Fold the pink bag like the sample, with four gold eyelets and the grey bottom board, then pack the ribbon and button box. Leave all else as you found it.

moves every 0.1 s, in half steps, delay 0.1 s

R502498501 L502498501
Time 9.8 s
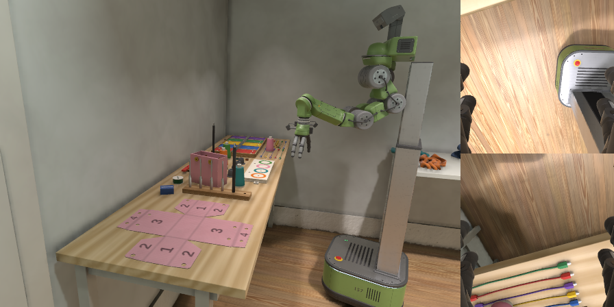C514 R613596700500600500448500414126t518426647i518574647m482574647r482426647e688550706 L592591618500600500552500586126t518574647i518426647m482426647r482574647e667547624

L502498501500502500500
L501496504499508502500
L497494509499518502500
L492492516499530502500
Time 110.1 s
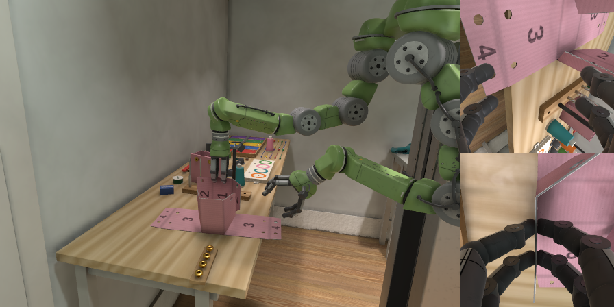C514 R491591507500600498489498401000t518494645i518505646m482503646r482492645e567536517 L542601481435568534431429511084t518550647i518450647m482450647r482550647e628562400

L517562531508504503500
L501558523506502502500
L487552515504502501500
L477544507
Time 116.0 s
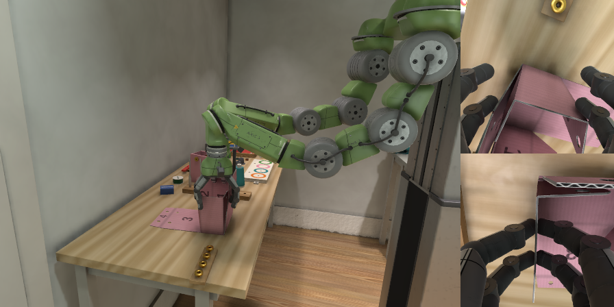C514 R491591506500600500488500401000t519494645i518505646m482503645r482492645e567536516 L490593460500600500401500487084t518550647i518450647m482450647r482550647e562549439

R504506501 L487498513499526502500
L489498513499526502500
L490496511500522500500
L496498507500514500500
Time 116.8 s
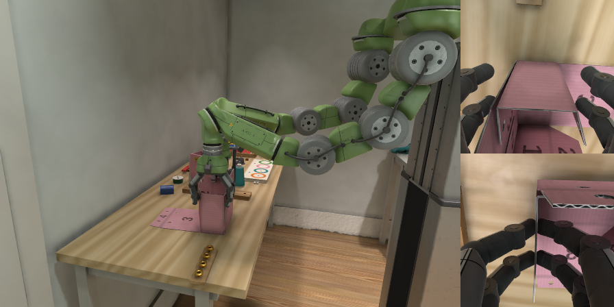C514 R491591506500600500488500401000t519494645i518505646m482503645r482492645e567536516 L487592464500600500401500513084t518550647i518450647m482449646r482550647e559548441

Lt500495500i500505500m500501500r500495500
Lm500501501
Li500505500r500495500
Lt500502500i500501500m500502501r500499500
Lt500499500i500507500m500510500r500493500
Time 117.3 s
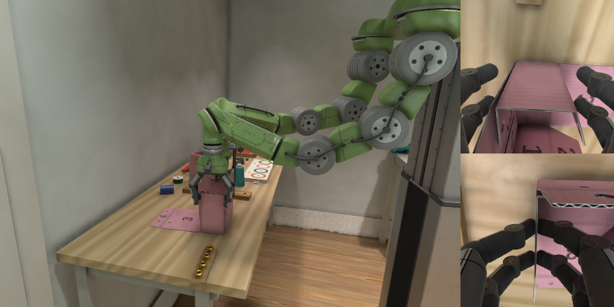C514 R491591506500600500488500401000t519494645i518505646m482503645r482492645e567536516 L487592464500600500401500513075t518545647i518454647m482448646r482548647e559548441

Lt500492500i500516499m500519500r500483499
Lt500484498i500525496m500528497r500473496
Lt500485498i500521496m500527497r500474496
Lt500506500i500487501m500503500r500501500
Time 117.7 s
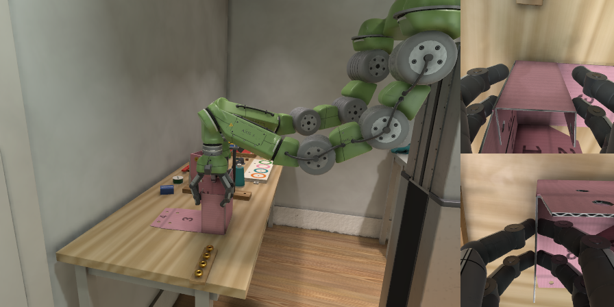C514 R491591506500600500489500401000t519494645i518505646m482503646r482492645e567536516 L487593464500600500401500513053t518538646i518469645m482453647r482544647e559548441

L502498501i500479503
Lm500503500r500503500
Lm500505500
hold
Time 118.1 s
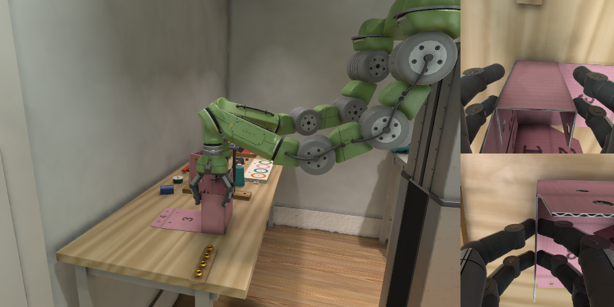C514 R491591506500600500489500401000t519494645i518505646m482503645r482492645e567536516 L487592464500600500401500513069t518543646i518458647m482453647r482546647e559548441

Lm500506500
Lr500498500
Rt500521488i500469481m500471482r500532479 Lm500507499r500497500
Rt500506497i500490496m500490496r500511495 L502502501
Rt500499500i500500501m500501500r500499500 L502506501r500496500
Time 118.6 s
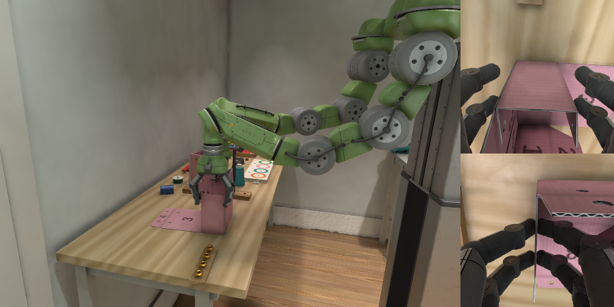C514 R491591506500600500489500401000t519494645i518505646m482504646r482492645e567536516 L487593464500600500401500513072t518544646i518456647m482453646r482547646e559548441

R506504502t500499500i500501500 Lm500507500
Rt500499500i500501500m500502500r500499500 Lm500507500r500495500
R503502503t500498500i500502499m500502500r500499500 Lm500508500
R503494503t500493500i500508499m500508500r500494500 L502500501m500508501r500494501
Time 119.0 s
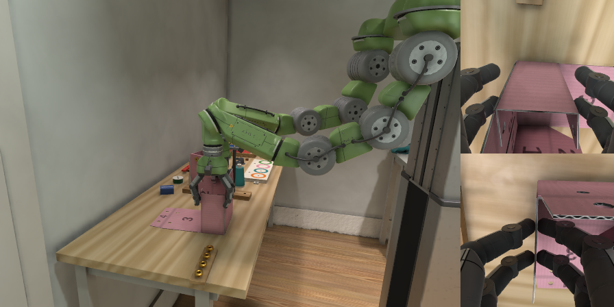C514 R491591506500600501489501401000t519491646i518508647m482506646r482489646e568536516 L487593464500600500401500513072t518544646i518456647m482454646r482547646e559548441

R502480501t500489500i500514499m500514500r500488500
R503470499500498500500i500512500m500512500r500491500 Lm500509501r500493501
R503464499500494500500t500495501i500506501r500496501 Lr500493500
R503462499500488500500
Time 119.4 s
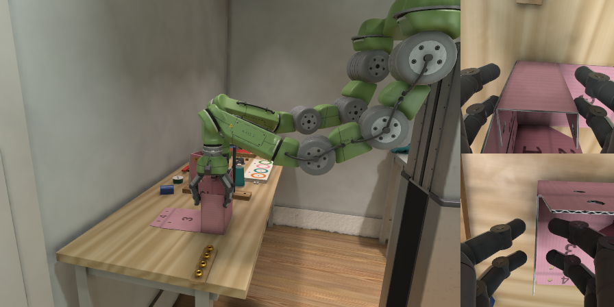C514 R491587506500600501490501401023t519481646i518520646m482518646r482480646e567535516 L487593464500600500401500513072t518544646i518456647m482454647r482547647e559548441

R503462497500480500500r500500501 Lm500509500r500492500
R505464497500476500500
R505470497500478500500 Lm500510500r500491499
R506476496500482500500
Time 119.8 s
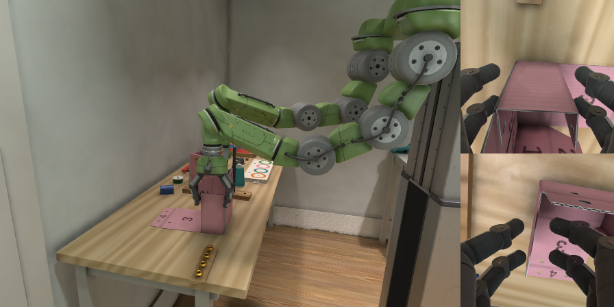C514 R492579505500600500504500400024t519480647i518520647m482520646r482480647e567532516 L487593464500600500401500513072t518544646i518456647m482454647r482546647e559548441

R506480496500482500500
R508484496502480501500 Lr500491500
R510484495501478503500 Lm500511500
R513486494503476503500 Lr500491500
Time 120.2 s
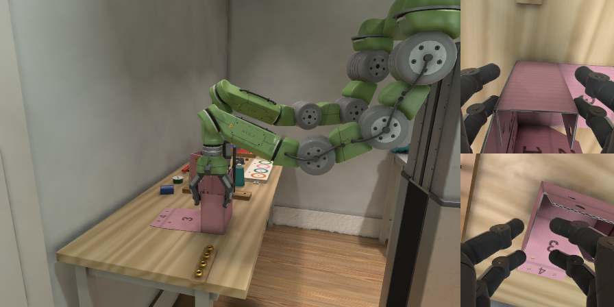C514 R493575505499600501518501402024t519480647i518520647m482520646r482480647e568531515 L487593464500600500401500513072t518544646i518456647m482454647r482546646e559548441

R513488492503474503500
R513488492503470505500 Lr500490500
R517490493503468505500 Lm500511499
R518490491504468506500 Lm500512499
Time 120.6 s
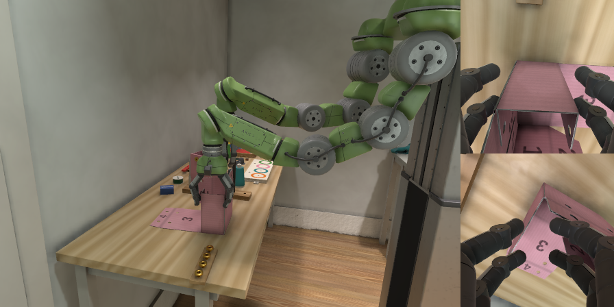C514 R495573503495600502538504408024t519480647i518520647m482520646r482480647e570532514 L487593464500600500401500513072t518544646i518456647m482454647r482546647e559548441

R518492491506464506500
R520494490506462508500 Lr500489499
R520496490504464508500
R520496490504466506500
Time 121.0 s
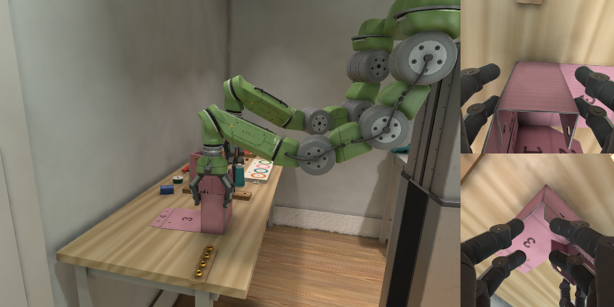C514 R498572501489599504560510421024t519480647i518520647m482520646r482480647e575536514 L487593464500600500401500513072t518544646i518456647m482455646r482546646e559548441

R518496491506466506500
R518498491506468508500 Lm500512500r500489500
R518500491504472506500
R517500493504472506500 Lr500488500
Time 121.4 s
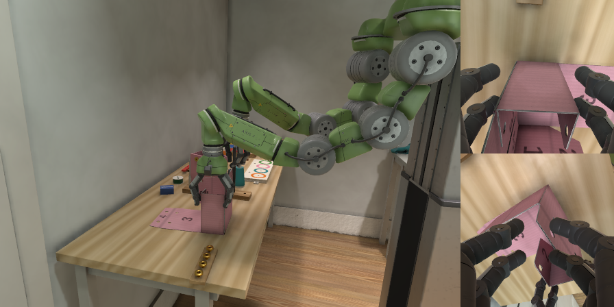C514 R502571499483598505577516438024t519480647i518520647m482520646r482480647e580540513 L487593464500600500401500513072t518544646i518456647m482455646r482545646e559548441

R515500492504474506500
R515502492506476506500
R513500494506478506500e511524497 Le498498499
R513502494504480506500 Lm500513500
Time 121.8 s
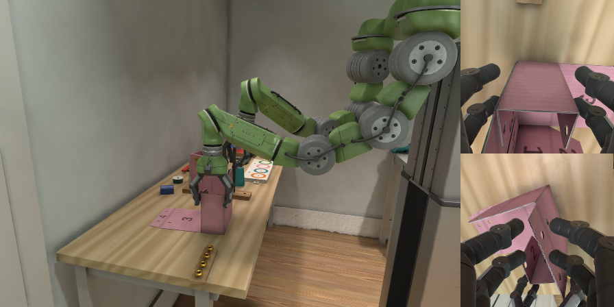C514 R504571497478597505586522454024t519480647i518520647m482520646r482480647e585544513 L487593464500600500401500513072t518544646i518456647m482455647r482545647e559548441

R513502494504482506500
R513504494504482506500
R515506494506480506500 Lr500487499
R515508494508478507500
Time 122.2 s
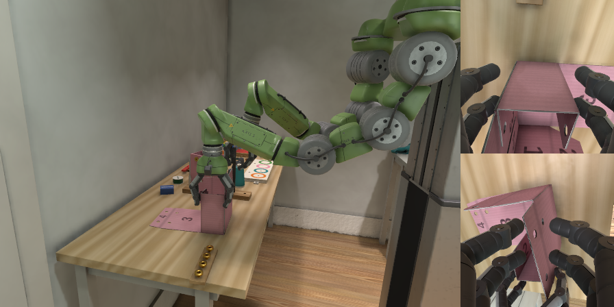C514 R506572496473596505591527468024t519480647i518520647m482520646r482480647e588549513 L487593464500600500401500513072t518544646i518456647m482455647r482545647e559548441

R515508492508478509500
R515508492508478509500
R510504495 Lm500513499
R504502499502496501500
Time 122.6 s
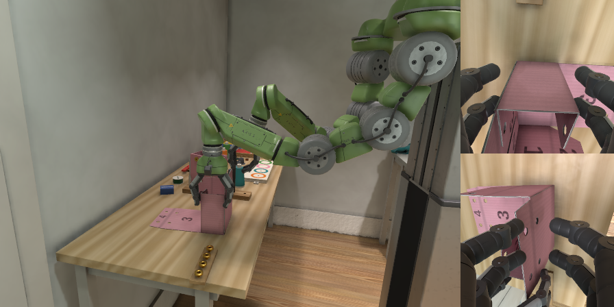C514 R509574495466594506593534484024t519480647i518520647m482520646r482480647e593553513 L487593464500600500401500513072t518544646i518456647m482455647r482545646e559548441

R502500501
hold
R502500501
R499506502
R495510503500498500500
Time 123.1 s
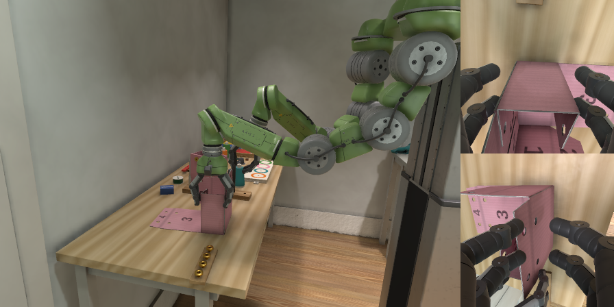C514 R509574495467594506593534485024t519480647i518520647m482520646r482480647e593554513 L487593464500600500401500513072t518544646i518456647m482455646r482545646e559548441

R492514504 Lm500513499
R492512504 Lr500487499
R488508504
R482506504
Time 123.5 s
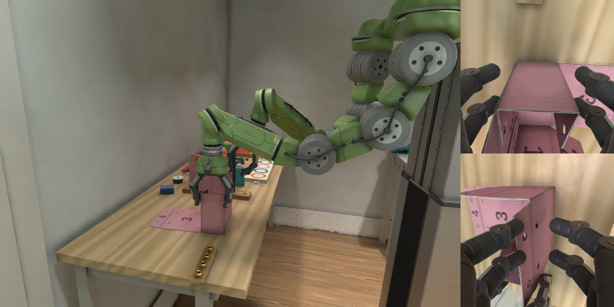C514 R508577495467594505593534485024t519480647i518520647m482520646r482480647e593555513 L487593464500600500401500513072t518544646i518456647m482455646r482545646e559548441

R480508504
R480510502500498500500 Lm500513500
R482512503r500499500 Lr500486500
R484514503
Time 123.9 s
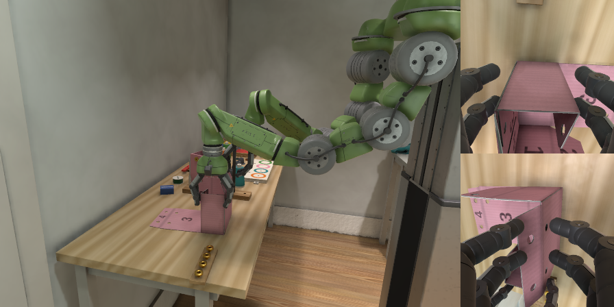C514 R503578496466594505593534486024t519480647i518520647m482520646r482481647e590554513 L487593464500600500401500513072t518544646i518456647m482455646r482545646e559548441

R485516501
R487520502t500499500r500498500 Lr500486499
R493524502
R499526502499500497500
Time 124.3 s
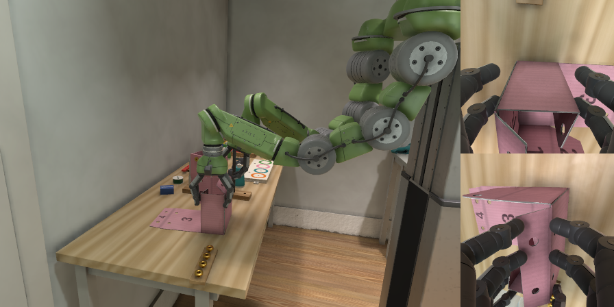C514 R500581496466594505593534486024t519480647i518520647m482520646r482481646e588554513 L487593464500600500401500513072t518544646i518456647m482455647r482545647e559548441

R502528501497500489500r500499501 Lm500514499
R500530500496500480500
R498526499497500472500t500506498i500494498m500495499r500505499
R496522501497500465500t500507498i500490497m500491498r500510497
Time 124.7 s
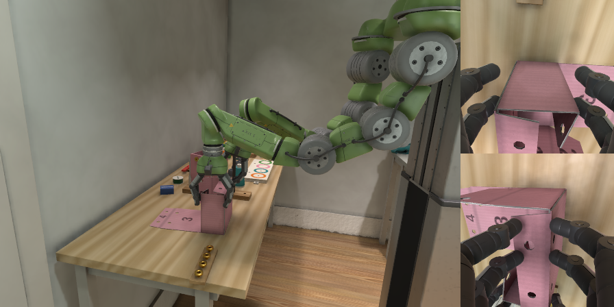C514 R499586497473596503595527486026t519479647i518520647m482520646r482477647e586554513 L487593464500600500401500513072t518544646i518456647m482455647r482545647e559548441

R496516501495500465500t500500501i500501500m500500501r500503499
R496514501495500465500t500497501i500503501m500503501r500502500
R496514501495500465500
R497512501495500465500r500500501
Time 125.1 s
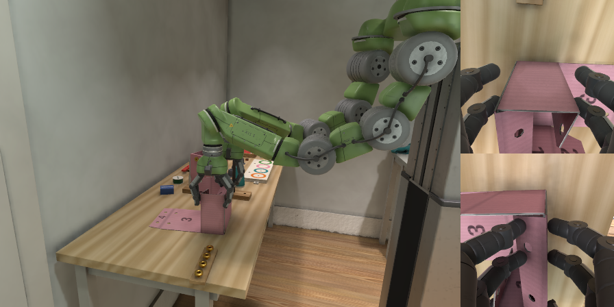C514 R499590497498600500599502485021t519481646i518519646m482519647r482481646e574545513 L487593464500600500401500513072t518544646i518456647m482455647r482545647e559548441

R502508501497500478500t500499500r500500501
hold
R504500499m500499500
hold
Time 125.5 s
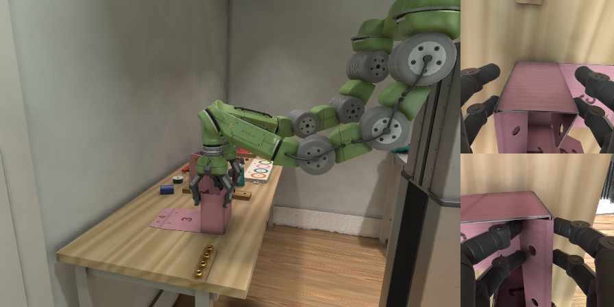C514 R498592497515599498598485485025t519479646i518520647m482521647r482480647e565538513 L487593464500600500401500513072t518544646i518456647m482455646r482544647e559548441

R503500499500500500500i500497500m500496500 Lm500515499r500487499
R504506499499500496500i500495500m500494500
R509510499499500491500m500498500
R511512499t500504499i500494498m500493498r500507498 Lr500487499
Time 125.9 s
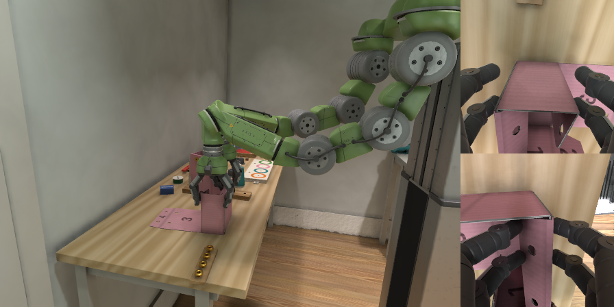C514 R499592497516599497598484485024t519479647i518519647m482519647r482480647e565538513 L487593464500600500401500513072t518544646i518456647m482455646r482544647e559548441

R511512497t500506498i500493497m500492496r500509497
R511512499501500503500t500506498i500494497m500492497r500509497
R509506499501500509500r500507498
R507502498501498511500t500503500i500495499m500495499r500507499
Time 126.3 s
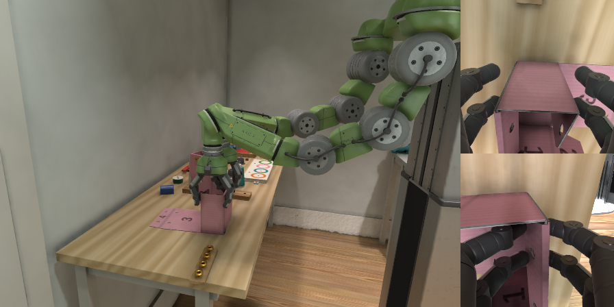C514 R500594496519598497597481485014t519483645i518513645m482513645r482484645e565538513 L487593464500600500401500513072t518544646i518456647m482455646r482544647e559548441

R504502499502498513500t500504499i500495499m500494498r500507498 Lr500488499
R504500499501500515500t500505499i500494499m500493498r500509498
R504500499501500515500t500505498i500492497m500492497r500510496
R504500499503500516500t500505498i500492497m500491497r500510496 Lm500515500
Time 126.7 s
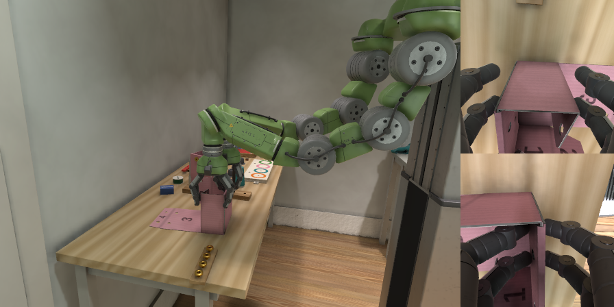C514 R501595496509600498598491485007t519487645i518510644m482510644r482487645e570543513 L487593464500600500401500513072t518544646i518456647m482455646r482545646e559548441

R503500499502500513500t500505498i500492497m500491497r500510496
R502498501501500509500t500505498m500491496r500511495 Lr500487499
Rt500506498i500492497m500491496r500512495
Rt500507497i500491496m500490495r500514494
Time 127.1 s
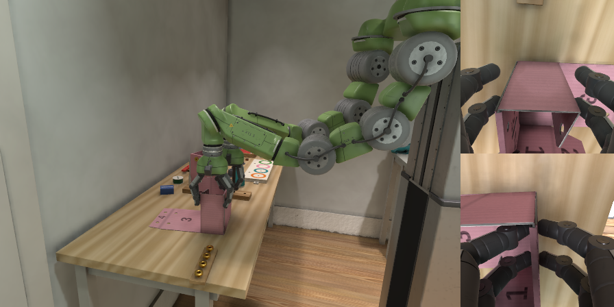C514 R501595496500600499599500485002t519489644i518507643m482507644r482489644e575547513 L487593464500600500401500513072t518544646i518456647m482456647r482545646e559548441

Ri500490496m500489495
Rt500508496i500489495m500487494r500516492 Lm500514499
Rt500509496i500488494m500486493r500517492
Ri500487494m500485493r500518491
Rt500510495i500486493m500484492r500519490
Rt500511494i500485492m500483491r500520489 Lr500486499
Rt500512494i500484491m500482490r500521488
Ri500483491m500481490r500522488 Lm500513499
Rt500513493i500482490m500480489r500523487 Lt500501500
Rt500514493i500481490m500479489r500524487 Lt500506500i500494500m500507500r500492500
R501500503 Lt500512500i500488500m500500501r500499501
R501502503 Lt500515500i500485500m500492502r500507502
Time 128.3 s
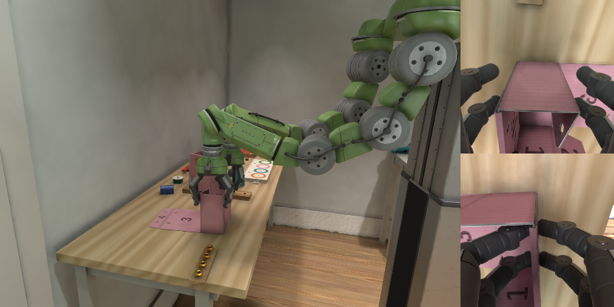C514 R501595496500600500599500485000t519490644i518506643m482507643r482490644e575547513 L487593464500600500401500513079t518547646i518453647m482455647r482545646e559548441

Lm500490501r500509502
L502498488m500488500r500510501
L497494472m500491499r500508499
L497492459496502501500m500494498r500506498
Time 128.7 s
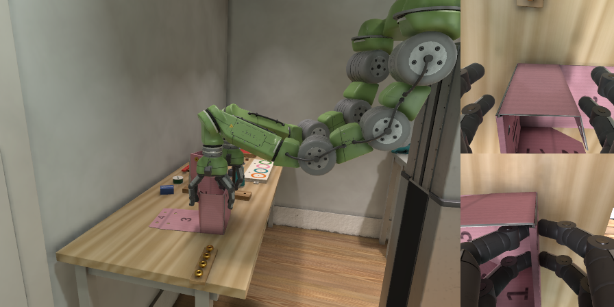C514 R501595496500600500599500485000t519490644i518506643m482507643r482491644e575547513 L487593462500600500401500513104t518560646i518440647m482444648r482556648e559548441

L498492455491504503500
L502496454481508506500m500498499
L502500454470512507500
L503506453465514510500
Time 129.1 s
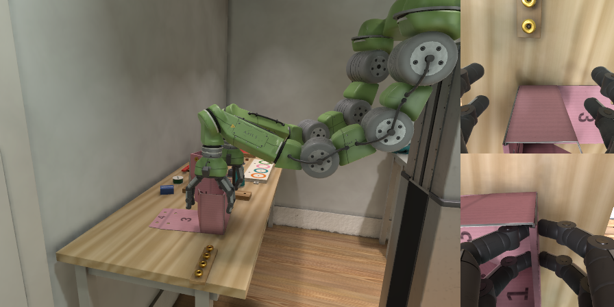C514 R501595496500600500599500485000t519490644i518506643m482507643r482491644e575547513 L486593452497600491401499517104t518560646i518440647m482440646r482560647e560549439

L502514450465514510500
L499524445465514510500
L497532438463514509500
L497536434463514509500
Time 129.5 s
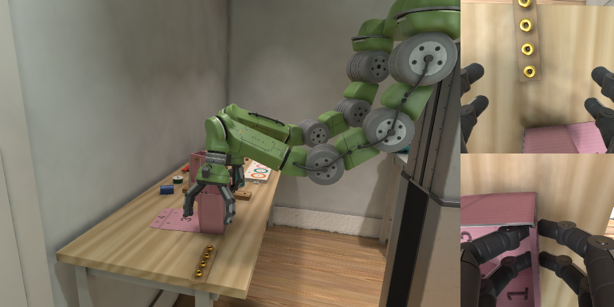C514 R501595496500600500599500485000t519490644i518506643m482507643r482491644e575547513 L485596440488594467404498528105t518560646i518440647m482440646r482560647e564554439

L495538433465514510500
L497534440470514509500
L497528451474512508500
L499518470483506507500
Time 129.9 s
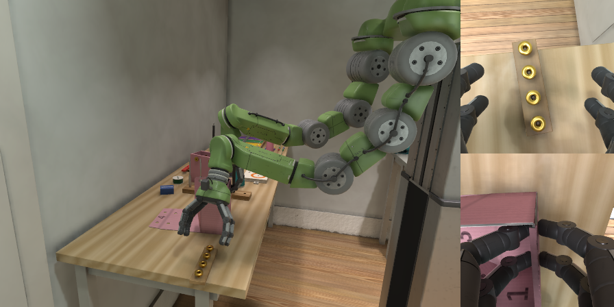C514 R501595496500600500599500485000t519490644i518506643m482507643r482491644e575547513 L483604426479583448407500538105t518560646i518440647m482440646r482560647e570560437

Ri500482491r500524486 L500506487492502504500
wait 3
Lt500501500i500498500m500499500r500501500
Lt500505501i500495501m500495501r500505501
Lt500509501i500490501m500491501r500510501
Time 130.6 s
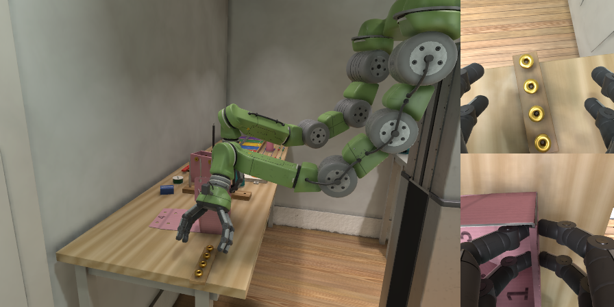C514 R501595496500600500599500485000t519490644i518506643m482507643r482491644e575547513 L483605423476579444408500539105t518561646i518440647m482440646r482560647e572561437

Lt500511500i500489500m500489500r500511500
Lt500508499i500492499m500492499r500508499
hold
Lm500498500
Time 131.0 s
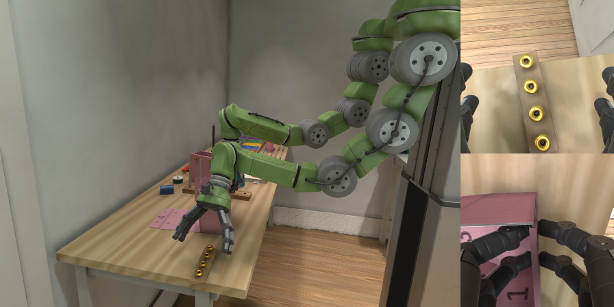C514 R501595496500600500599500485000t519490644i518506643m482507643r482491644e575547513 L483605423476579444408500539126t518573647i518428647m482428647r482572647e572561437

Lr500501500
Lt500499500i500501500m500501500r500499500
L502502501t500492500i500506500m500508500r500493500
L501504503t500487500i500511500m500512500r500488500
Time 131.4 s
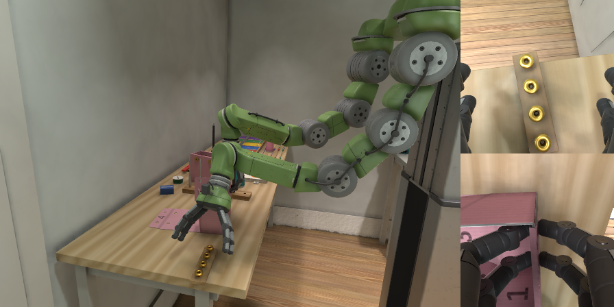C514 R501595496500600500599500485000t519490644i518506643m482507643r482491644e575547513 L483605423476579444408500539126t518573646i518427647m482427647r482573647e572561437

L503506503t500488500i500511500m500512500r500488500
L504506501t500492500i500511500m500511500r500489500
L504506501t500494500i500511500m500511500r500489500
L502504501t500496500i500511500m500511500r500488500
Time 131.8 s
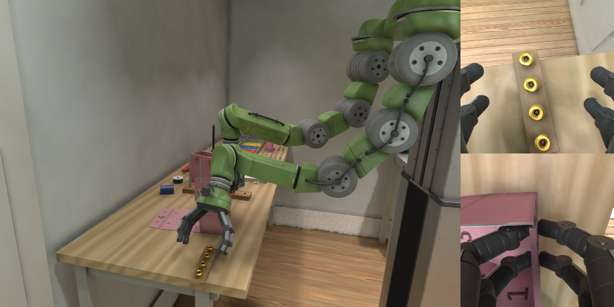C514 R501595496500600500599500485000t519490644i518506643m482507643r482491644e575547513 L483607424476579444408500539102t518559647i518441647m482442647r482558647e572562437

L501504503t500495500i500511500m500511500r500489500
L501506503t500494500i500511497m500511496r500488495
L501506503t500492500i500511493m500512492r500488491
L501506503t500491500i500512487m500513486r500487485
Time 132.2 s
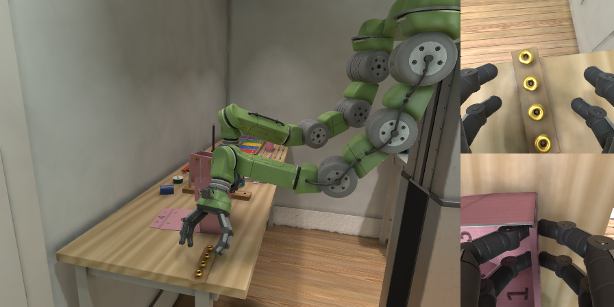C514 R501595496500600500599500485000t519490644i518506643m482507643r482491644e575547513 L483608424476579444408500539080t518552647i518456645m482457645r482543644e572562437

L501506503t500491496i500512486m500512487r500489488
L503508503t500491493i500511491m500510492r500490493
L504510501t500491490i500511496m500509497r500491498
Rt500514492i500483491m500480489r500525485 L502510501t500488487i500503499m500503499r500496499
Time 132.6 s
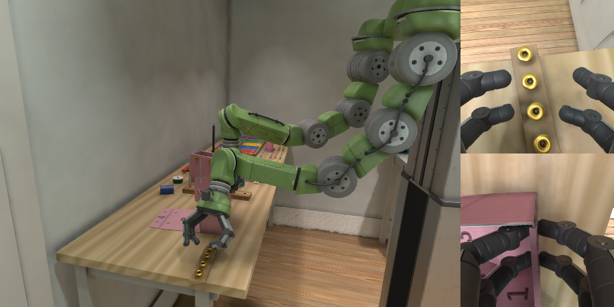C514 R501595496500600500599500485000t519490644i518506643m482507643r482491644e575547513 L483610424476579444408500539053t518540641i518471631m482471631r482528631e572562437

L502510501t500489491i500505500m500504500r500496500
L502510501t500492495i500503500m500503500r500498500
L504510501t500494499
L502510501t500498501m500501500
